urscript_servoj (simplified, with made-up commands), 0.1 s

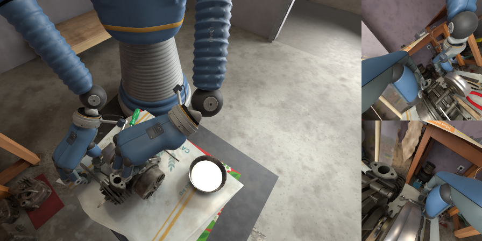R joints 89 1 23 72 57 49 -31, 786 -216 40, 15 -2 -99, 74 -66 12, 24, tips 26 50 198, 37 100 200, 7 100 199, -22 101 194. L joints 94 -7 0 55 -85 50 45, 828 -28 195, 18 -39 -90, -37 82 -43, 0, tips 37 -70 129, 32 -77 198, 10 -70 120, -18 -65 107. Torso joints 149. Camera 1040 111 722, -57 6 -82, 9 100 1
right: servoj([1.5466, 0.0178, 0.3944, 1.2570, 1.0013, 0.8576, -0.5340])
right: rq_move(214)
right: set_thumb([0.026, 0.050, 0.198])
right: set_index([0.037, 0.100, 0.200])
right: set_middle([0.007, 0.100, 0.199])
right: set_ring([-0.022, 0.101, 0.194])
left: servoj([1.6330, -0.1142, 0.0064, 0.9590, -1.4849, 0.8653, 0.7777])
left: rq_move(255)
left: set_thumb([0.037, -0.070, 0.129])
left: set_index([0.032, -0.077, 0.198])
left: set_middle([0.010, -0.070, 0.120])
left: set_ring([-0.018, -0.065, 0.107])
set_torso([0.149])

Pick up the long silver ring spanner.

right: servoj([1.5306, 0.0143, 0.3923, 1.2406, 0.9973, 0.8550, -0.5311])
right: set_index([0.037, 0.100, 0.199])
right: set_middle([0.007, 0.099, 0.199])
left: set_thumb([0.037, -0.071, 0.128])
left: set_index([0.031, -0.076, 0.199])
left: set_middle([0.010, -0.070, 0.119])
left: set_ring([-0.018, -0.065, 0.106])
